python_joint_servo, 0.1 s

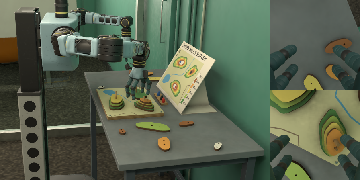R joints 99 54 -106 120 91 -79 28, 403 -179 921, 0 1 -100, 79 61 0, 78, tips 19 -47 131, 19 47 132, -19 47 131, -19 -47 131. L joints 78 86 -80 110 89 -89 -91, 406 409 940, -1 0 -100, 43 90 -1, 56, tips 19 36 131, 19 -36 131, -19 -37 131, -19 37 131. Torso joints 686. Base. Camera 163 -1782 1521, 13 93 -34, 99 -13 3
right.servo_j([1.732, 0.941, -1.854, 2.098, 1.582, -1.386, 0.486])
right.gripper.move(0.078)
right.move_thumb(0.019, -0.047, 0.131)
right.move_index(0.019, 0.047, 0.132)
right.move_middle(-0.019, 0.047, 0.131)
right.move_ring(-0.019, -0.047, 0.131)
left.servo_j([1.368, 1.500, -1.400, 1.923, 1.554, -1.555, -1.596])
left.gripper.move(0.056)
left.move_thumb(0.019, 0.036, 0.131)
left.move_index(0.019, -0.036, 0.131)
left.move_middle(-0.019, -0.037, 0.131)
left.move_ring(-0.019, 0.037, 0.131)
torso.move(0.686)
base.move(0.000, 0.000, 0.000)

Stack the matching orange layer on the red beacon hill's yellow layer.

right.servo_j([1.703, 1.117, -1.899, 2.008, 1.533, -1.354, 0.002])
right.gripper.move(0.079)
right.move_middle(-0.019, 0.048, 0.132)
right.move_ring(-0.019, -0.048, 0.132)
left.servo_j([1.334, 1.257, -1.412, 1.587, 1.501, -1.501, -1.169])
left.gripper.move(0.055)
left.move_thumb(0.019, 0.037, 0.131)
left.move_index(0.019, -0.037, 0.131)
left.move_middle(-0.019, -0.037, 0.130)
left.move_ring(-0.019, 0.036, 0.131)
torso.move(0.690)
